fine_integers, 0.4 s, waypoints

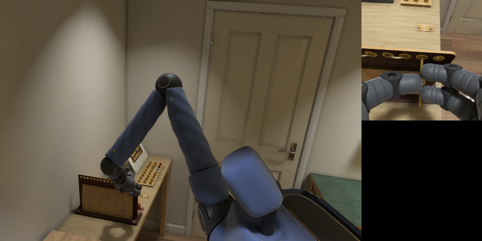R 339 -787 203, -27 -58 -77, -91 42 0, 0, tips 0 -11 158, 15 8 159, -15 8 160. Base. Camera 442 475 1073, -26 -91 -33, -97 25 7
33898,-78665,20259,13561,-21208,4886,0,0,-1053,15803,1517,814,15930,-1517,848,15969,0,0,0

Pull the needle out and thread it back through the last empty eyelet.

36232,-73696,20869,13117,-22930,4387,0,0,-917,15740,1517,678,15874,-1517,653,15893,0,9,-1
